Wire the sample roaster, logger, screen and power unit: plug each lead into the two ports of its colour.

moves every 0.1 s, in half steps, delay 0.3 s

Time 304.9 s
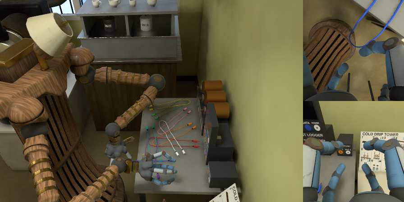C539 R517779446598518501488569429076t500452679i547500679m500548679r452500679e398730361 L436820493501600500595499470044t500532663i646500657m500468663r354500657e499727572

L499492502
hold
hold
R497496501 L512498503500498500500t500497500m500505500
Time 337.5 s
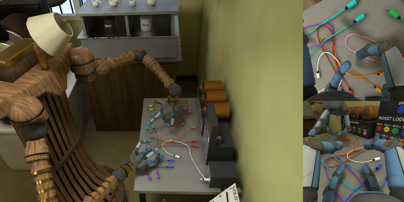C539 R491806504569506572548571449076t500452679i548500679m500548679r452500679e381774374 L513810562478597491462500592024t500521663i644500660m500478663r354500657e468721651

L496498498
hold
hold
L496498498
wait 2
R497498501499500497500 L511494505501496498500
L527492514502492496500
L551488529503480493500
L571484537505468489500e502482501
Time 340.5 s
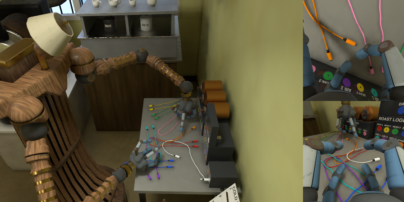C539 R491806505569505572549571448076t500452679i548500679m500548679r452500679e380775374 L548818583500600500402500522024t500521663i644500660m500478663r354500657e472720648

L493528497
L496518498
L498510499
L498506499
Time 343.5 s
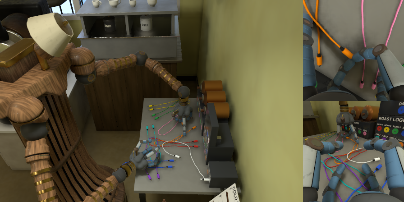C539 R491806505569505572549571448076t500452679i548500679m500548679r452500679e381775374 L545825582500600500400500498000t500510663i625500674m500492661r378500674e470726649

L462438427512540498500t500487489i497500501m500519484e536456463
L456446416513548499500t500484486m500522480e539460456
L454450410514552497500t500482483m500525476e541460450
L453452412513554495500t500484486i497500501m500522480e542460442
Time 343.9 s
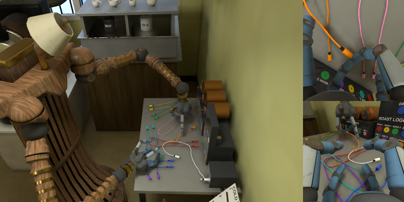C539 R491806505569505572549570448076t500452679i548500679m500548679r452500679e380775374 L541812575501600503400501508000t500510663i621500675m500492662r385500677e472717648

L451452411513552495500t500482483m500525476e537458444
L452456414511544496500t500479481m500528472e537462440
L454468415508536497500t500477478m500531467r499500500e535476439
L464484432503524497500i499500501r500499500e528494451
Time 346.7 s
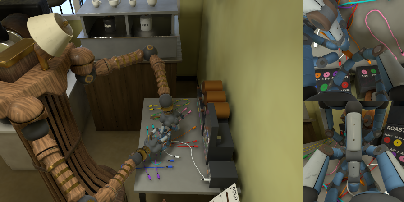C539 R514799529569504572549571449028t500477678i525500679m500525679r475500679e414768390 L523797538514598515428500569000t500509663i615500677m500492662r385500678e488703625

R504496506i495500500m500494500r506500500
R503496503t500505500i494500500m500494500r506500500
Rt500499500i494500500m500494500r506500500
Ri494500500m500494500r506500500
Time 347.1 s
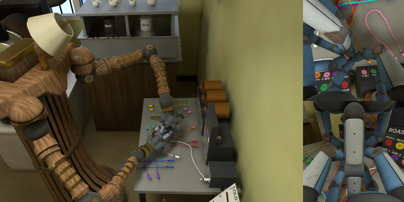C539 R517798532569505572549571449017t500482679i519500679m500519679r481500679e419767393 L523797538514598515428500569000t500509663i615500677m500492662r385500678e488703625

Rt500504498i495500497m500495497r505500497 Lt500485487i501500500m500521481r499500499
Rt500511495i488500492m500487492r514500491 Lt500483484m500525477
Rt500516492i480500486m500480486r521500485 Lt500481481m500528472
Rt500516491i478500486m500478485r523500485 Lt500484485i497500501m500524478r502500501
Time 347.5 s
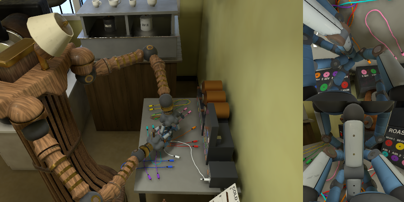C539 R517798532569505572549571449012t500482679i515500680m500514681r485500681e420767394 L523797538514598515427500569000t500509663i615500677m500492662r385500678e488703625

Lt500487488i496500502m500519483r504500502
Lt500488489i498500501m500518485r502500501
Lt500494495m500510493r499500500
Lt500499500i502500499m500501500r498500499
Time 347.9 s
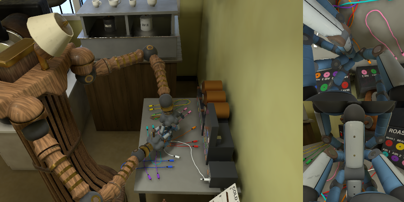C539 R517798533569504572549571449008t500485678i514500678m500512678r486500679e420767394 L523797538514598515428500569000t500509663i614500677m500492662r386500677e488703625

L496496498t500501500m500499500r498500499
Lt500502500m500498500
Lt500503499i503500499m500497499r497500499
Lt500504500i504500498m500495500r496500498
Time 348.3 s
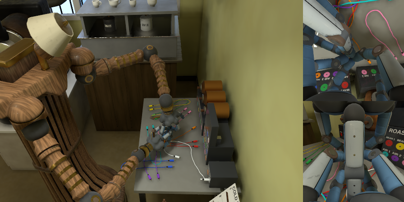C539 R517798533569505572549571449008t500485678i514500678m500512678r487500679e420767394 L523797538514598515428500569000t500509664i614500678m500491663r386500678e488703625

Ri479500487m499480487r521500487 Lt500510499i516500491m500490500r484500492
Lt500510500i517500490m500490501r481500489
Lt500506500i517500490r482500489
Lt500502500i514500491r486500490
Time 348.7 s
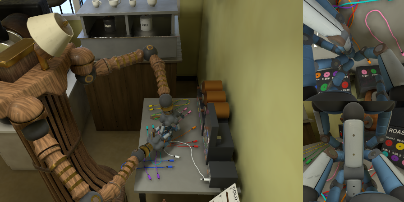C539 R517798532569505572549571449008t500485678i514500678m500512678r487501679e420767394 L522797537514598515428500569006t500513663i618500676m500488662r382500676e488703625

Li507500495r489500491
Li513500490r492500493
Li514501488
Li515501487
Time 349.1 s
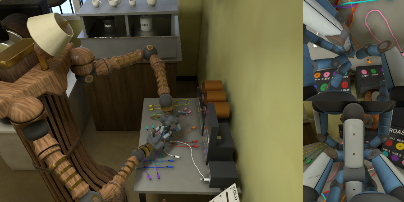C539 R517798532569505572549571448008t500485678i514500678m500513678r486501679e420766394 L523797538515598515428500569022t500521663i634500667m500479663r360500663e488703625

L500496500i516501486
Rt500516491 L507492509i518501483
L522484525e491488516
L539474541i511501489
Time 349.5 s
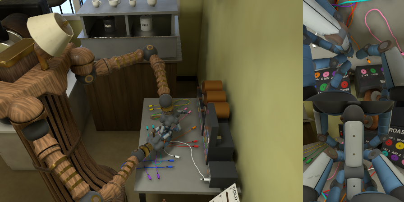C539 R517798532569506572548571448008t500485678i514500678m500513678r486501679e420765393 L523797538515598516427500569023t500521663i638500665m500479663r355500658e488703625

R502498496503502499500 L546454550i507500493
R506502485500508500500 L542434549i497500503
R516504468498516506500 L532416536i494500506e483456519
R530508450498526510500 L520406519500500500500i493500507e488450508
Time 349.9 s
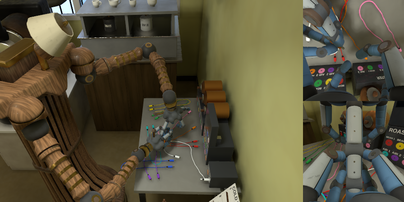C539 R517798532569505572548571448008t500485678i514501678m500513679r486501679e421765393 L530793545515598515428500569023t500521663i653501651m500479663r354500658e486700629

R541512435495536511500 L496420514498500504500e486462512
R544518428494540515500 L468450519495500507500
R548518425493542517500 L448494530492500508500
R550516426493544517500 L440538533490500509500
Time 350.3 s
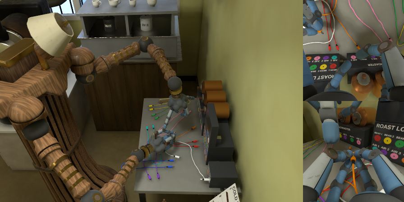C539 R523800524579510561537572441008t500486678i514501678m500513679r486501679e423761392 L536775552514598514428500569023t500521663i648500656m500479663r354500658e481691634

R552520429493544517500t500516490i480499487r520500487 L437566534489500510500e470550548
R557526433494544515500 L437572534491500511500e466546548
R561534446494544515500t500515492i479499487m500478486r522499486 L439568530492500509500
R562542463494540515500 L442562529492500508500
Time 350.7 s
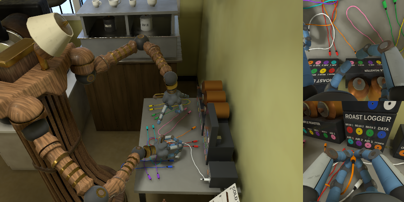C539 R535805507592522533508572431008t500486678i514501678m500513679r486501679e428755394 L525777558508599508428501569023t500521663i646500657m500479663r354500658e474692644

R552534481494532513500 L450550524495500507500
R534526493497524507500 L465534515496500505500
R517514496498514504500 L480516507
L491504500
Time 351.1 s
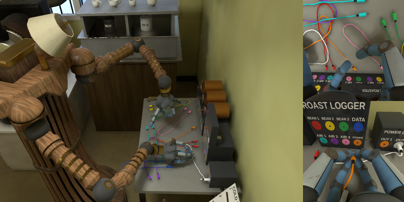C539 R549813496594533505480568429008t500486679i514501678m500513679r486501679e436755403 L512792565502600502428500569023t500521663i646500657m500479663r354500658e466702655

hold
L498498499
hold
hold
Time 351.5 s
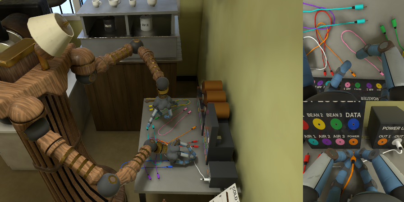C539 R552816495593536496472566431008t500486679i514501678m500513679r486501679e439757411 L509796566500600500428500569023t500521663i646500657m500479663r354500658e463706658

hold
hold
R507498499t500513492i481499489m500481488r520499488
R517496496499500497500t500512493i483499490m500483489r518499489
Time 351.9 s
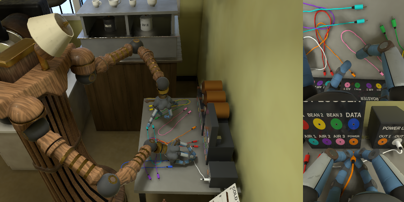C539 R552816495593536496472566431008t500486679i514501678m500513679r486501679e439757411 L509796567500600500428500569023t500521663i646500657m500479663r354500658e463706658

R529494497500498496500t500511494i485499491m500484491r516499491
R537494496500496496500t500510494m500485491r515499491
R537498496500496496500t500510495i486499492m500486492r515499492
R529502497t500509495i487499492r514499492
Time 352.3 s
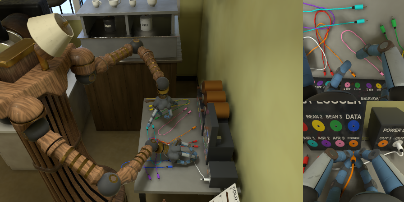C539 R555816495594535496473566430008t500485679i514501679m500513678r486501679e440757412 L509796566500600500428500569023t500521663i646500657m500479663r354500658e463706658

R519506497i487499493
R512508497m500487493
R508508497i488499493
R507506499
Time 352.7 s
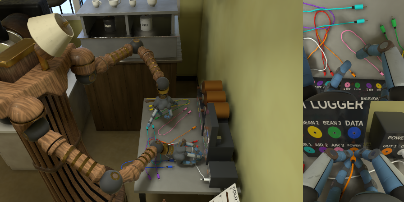C539 R563816495595532498476567430008t500485679i514501679m500513679r486501679e442756415 L509796566500600500428500569023t500521663i646500657m500479663r354500658e463706658

R504504500t500509495r513499492
R503504499
R503504499r513499493
R505504498
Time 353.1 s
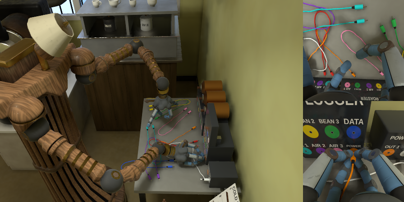C539 R566818495595532498476567430008t500485679i514501679m500513679r486501679e442757416 L509796566500600500428500569023t500521663i646500657m500479663r354500658e463706658

R505504498
R506504496
hold
hold
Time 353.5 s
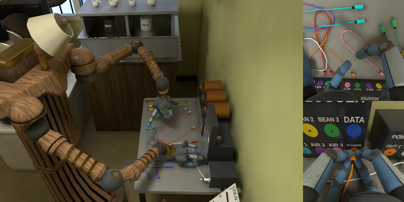C539 R566819495595532498476567430008t500485679i514501678m500513679r486501679e442757417 L509796566500600500428500569023t500521663i646500657m500479663r354500658e463706658

R509504495t500512493i483499490m500482489r519499488
R511506494t500524484i467499476m500466475r535499474
R511504494t500536472i452499457m500451455r550499454
R514504493t500538469i450499452m500449450r552499449
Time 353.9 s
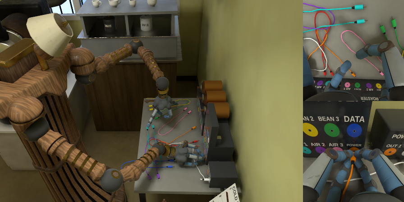C539 R566820495595532499476567430008t500485679i514501678m500513679r486501679e442758418 L509796566500600500428500569023t500521663i646500657m500479663r354500658e463706658

R518506493m500449450
R523506492
R527506492
R529508493
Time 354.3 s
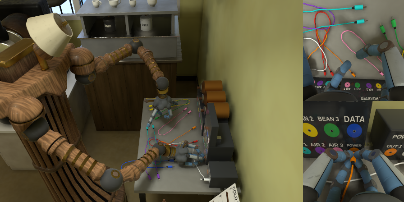C539 R566820495595532499477567430006t500487677i513502677m500512678r487501678e442758418 L509796567500600500428500569023t500521663i646500657m500479663r354500658e463706658

R522508494
R523508492
hold
hold
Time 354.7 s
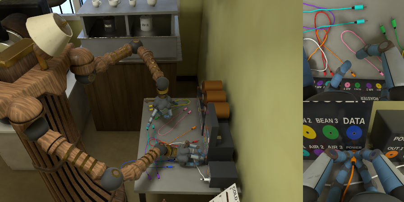C539 R568820495595531499477567430006t500487677i513502677m500513678r487502678e443758419 L509796566500600500428500569023t500521663i646500657m500479663r354500658e463707658

R514506493
R502504494
R498504495
R497504497
hold
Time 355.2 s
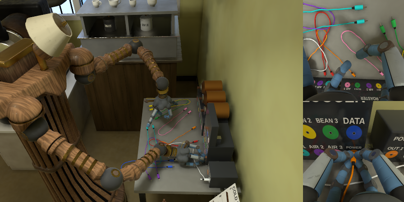C539 R568820495595531499477567430006t500487677i513502677m500513678r487502678e443758419 L509796566500600500428500569023t500521663i646500657m500479663r354500658e463707658

hold
hold
hold
Rt500536472i451498454m499450451r550498451 L508502497499506502500
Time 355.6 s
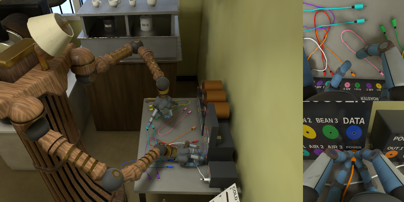C539 R568820495595531499477567430006t500487677i513502677m501513678r487502678e443758418 L509796567500600500428500569023t500521663i646500657m500479663r354500658e463706658

R500504496t500521483i467498471m499465469r535498469 L518504495497514503500
Rt500491497i503498494m500502493r498498493 L529508493494528508500e517512486
Rt500475500i531498501m500531500r469499500 L536512492493542512500e521516481
Rt500467503i536499504m499538503r463500502 L542514490492550514500e531524470
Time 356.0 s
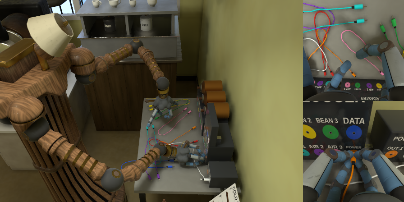C539 R568820495595531499477567430006t500487677i513502677m500513678r487502678e443758418 L510796566500600500429500571023t500521663i646500657m500479663r354500658e463707658

Rt500465505i534500505m499536505r460501504 L539516491492554514500e536526461
R496504500t500468505i526499505m498529503r465501503 L540520489494556515500e542526453
R496508498t500473504i522499504m499525502r471502501 L542528490495554515500e545524447
R489510500t500478504i519498504m499524502r474503501 L542542490497542512500
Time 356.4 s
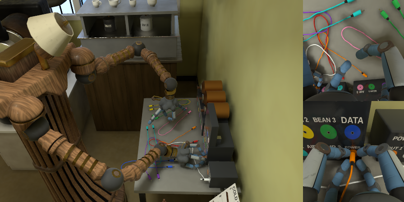C539 R568820494595532498476567430037t500471674i529501674m501529675r473499675e442757418 L517799565490599496452499588023t500521663i646500657m500479663r354500658e467710654

R478510499t500486503i510498503m499513503r485504502 L536550492499528508500
R462506501t500504500i486500497m499495499r505504500 L519542495501514503500
R446498503498500499500t500519497i473500493m498483496r517504497 L505528498
R429478504499496497500t500522495i472500491m497480493r521504494 L498510499
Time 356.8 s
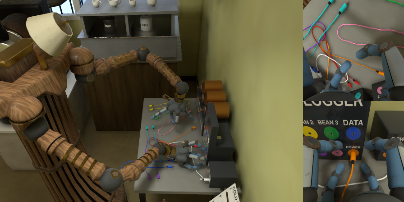C539 R566818494595532499476567430076t500447677i554500679m501543677r454496676e442757417 L526805563477597497489500599023t500521663i646500657m500479663r354500658e476716643

R420454503500490496500t500514497i483500494m497485495r516503495 L494500499501500498500
R415448500501480492500t500494503i514500505m500517505r486501505
R408458502505470489500
R402474501506460487500m500519506e432494410
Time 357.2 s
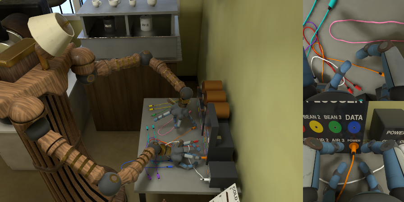C539 R557817495595532500477567429053t500458676i534500674m500531674r466499674e439757411 L529812563475597499495500600023t500521663i646500657m500479663r354500658e478720640

R397488501506454487500e419502410
R394496504508452486500 L498498499
R393498506508452486500
R402498505506454485500
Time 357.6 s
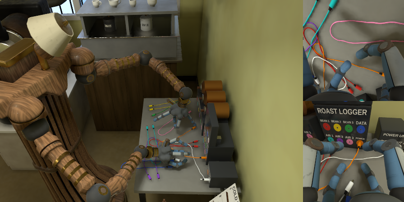C539 R537808496595525520497570428073t500453678i546500678m500546678r455500678e428754393 L529812562476597499496500600023t500521663i646500657m500479663r354500658e478720640

R411496505506458487500
R420500504504466491500
R434500502503474493500
R444498504504480495500
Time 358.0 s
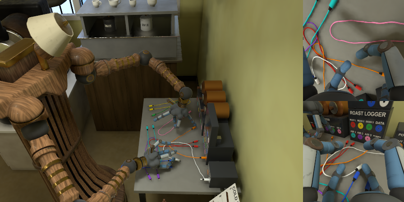C539 R515807498584514552527572436075t500452679i547500679m500547679r453500679e408758377 L529812562476597499496500600023t500521663i646500657m500479663r354500658e478720640

R448496504504482495500e430544500
R455496504502486494500
R462498503502490496500
R475496502501494498500
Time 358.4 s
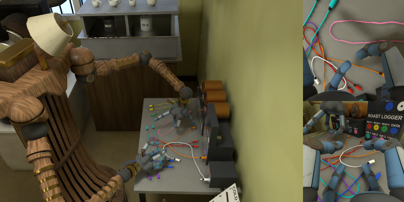C539 R501806499573509568543571445076t500452679i547500679m500547679r453500679e390767373 L529812563476597499496500600023t500521663i646500657m500479663r354500658e478720640

R491496500500496500500
hold
hold
L500502500
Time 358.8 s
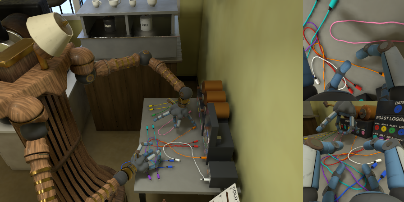C539 R493806500568506573549571449076t500452679i548500679m500547679r453500679e383769371 L529812562476597499496500600023t500521663i646500657m500479663r354500658e478720640

L504508500
L511518500
L513526501
L510534502e510518482
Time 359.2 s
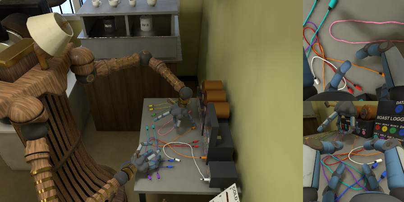C539 R493806500567506574549571449076t500452679i548500679m500547679r453500679e384767371 L529813563476597499496500600023t500521663i646500657m500479663r354500658e478720640

L502534501e505516489
L485522509e493514506
L472510519e485506520
L466502524e479500528
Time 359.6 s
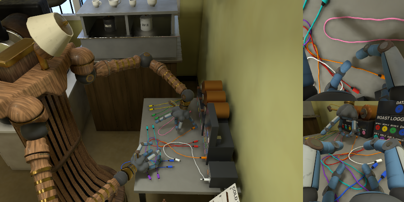C539 R493806500567506574549571449076t500452679i548500679m500547679r453500679e384768371 L532818563475597499496500600023t500521663i646500657m500479663r354500658e479724637

L465500526e479500528
L466498524e481502524
L466498524e477500527
L466498524e478498525
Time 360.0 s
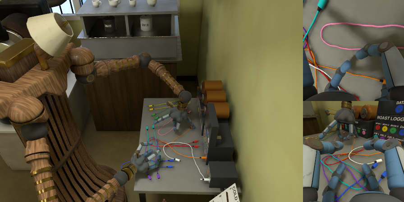C539 R493806500567506574549571449076t500452679i548500679m500547679r453500679e384768371 L527822566476597499495500600023t500521663i646500657m500479663r354500658e476725642

L464498524e478498525
L464498524e479498524
L466496524e480498522
L474488519e483492519
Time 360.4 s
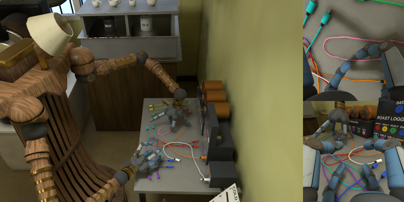C539 R493806500567506574549571449076t500452679i548500679m500547679r453500679e384767371 L520822572476597499496500600023t500521663i646500657m500479663r354500658e471724648

L481478514
L489466504
L496460498
L499460497
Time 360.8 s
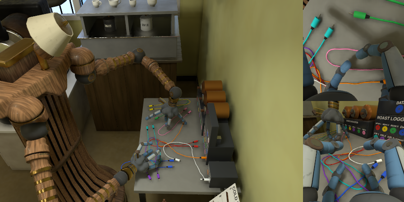C539 R493806500567506574549571449076t500452679i548500679m500547679r453500679e384768371 L513821577476597499495500600023t500521663i646500657m500479663r354500658e465723654

L498462499
L498470499
L496482498e503490499
L496492498e507492494
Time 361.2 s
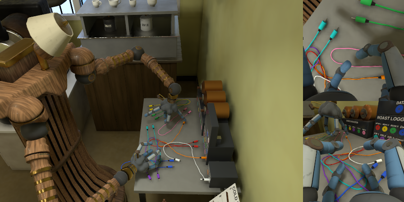C539 R493806500567506574549571449076t500452679i548500679m500547679r453500679e384768371 L513814578476597499495500600023t500521663i646500657m500479663r354500658e464719656

hold
hold
R496498500501500498500 L514496502499494497500
R494498499 L533492505500486496500
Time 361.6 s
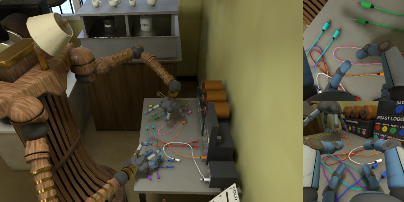C539 R493806500567506574549571449076t500452679i548500679m500547679r453500679e384768371 L512810578476597499496500600023t500521663i646500657m500479663r354500658e464716656

R496498498501500498500 L558488512501470492500
L581484515503454488500e511496490
L588482518505442485500e511490490
L591482517506436481500e514490487
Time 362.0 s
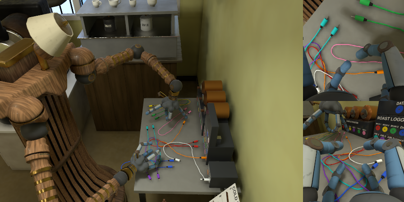C539 R492806500567506574549571449076t500452679i548500679m500547679r453500679e384767371 L516809579477597498490500600023t500521663i646500657m500479663r354500658e464716656

R496498498 L592484518511434481500e522488479
L595488517512436483500e531492468
Re501504503 L591504515510448487500e537502459
L580524513507466490500e539514456
